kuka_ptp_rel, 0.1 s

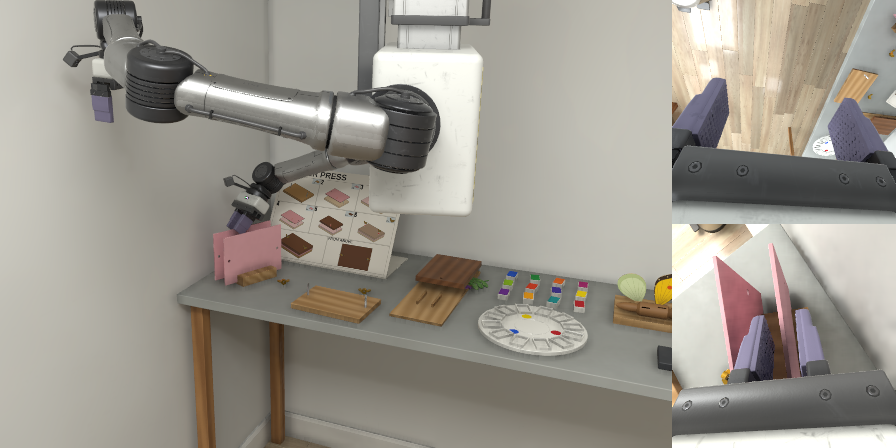R joints 29 59 -42 55 119 -56 94, 520 -555 148, 43 51 -74, 76 -65 0, 24. L joints 99 7 -79 67 -86 101 45, 595 -18 560, 4 -6 -100, -27 -96 5, 94. Torso joints 682. Base. Camera -1 1304 774, 12 -95 -30, -99 -13 1

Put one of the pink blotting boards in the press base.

R: PTP_REL {A1 0.02, A2 -0.08, A3 -0.02, A4 -0.04, A5 -0.05, A6 0.04, A7 0.01}
